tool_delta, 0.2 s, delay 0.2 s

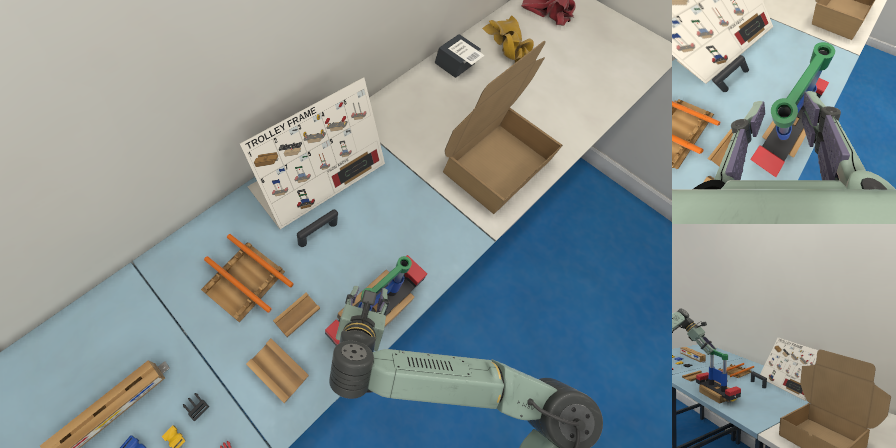R 100 885 274, 21 67 71, 96 -1 -28, 49. Base. Camera 1142, 3 89 46, 100 -3 0

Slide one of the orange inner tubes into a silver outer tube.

R508500461500500500500
